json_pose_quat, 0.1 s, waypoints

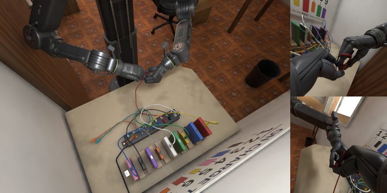R 342 -136 164, 3 36 -93, 69 67 28, 1, tips 11 29 104, 14 48 105, 5 38 52, -8 36 47, -18 35 42. L 344 -128 153, -60 -66 -46, -75 66 5, 0, tips 13 -30 104, 14 -48 105, 5 -37 62, -9 -34 55, -18 -33 50. Base. Camera 671 -340 759, -35 25 -90, 57 82 1
{"right": {"position": [0.342, -0.136, 0.164], "rotation": [0.055, -0.369, -0.911, -0.174], "gripper": 0.001, "thumb": [0.011, 0.029, 0.104], "index": [0.014, 0.048, 0.105], "middle": [0.005, 0.038, 0.052], "ring": [-0.008, 0.036, 0.047], "little": [-0.018, 0.035, 0.042]}, "left": {"position": [0.344, -0.128, 0.153], "rotation": [0.481, 0.366, -0.772, 0.196], "gripper": 0.000, "thumb": [0.013, -0.030, 0.104], "index": [0.014, -0.048, 0.105], "middle": [0.005, -0.037, 0.062], "ring": [-0.009, -0.034, 0.055], "little": [-0.018, -0.033, 0.050]}, "base": [0.000, 0.000, 0.000]}

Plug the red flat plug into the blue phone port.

{"right": {"position": [0.343, -0.135, 0.164], "rotation": [0.055, -0.373, -0.910, -0.173], "gripper": 0.000, "thumb": [0.014, 0.048, 0.098], "index": [0.017, 0.030, 0.098], "ring": [-0.008, 0.035, 0.048], "little": [-0.018, 0.036, 0.042]}, "left": {"rotation": [0.480, 0.366, -0.771, 0.200], "thumb": [0.013, -0.032, 0.104], "index": [0.014, -0.047, 0.105]}}
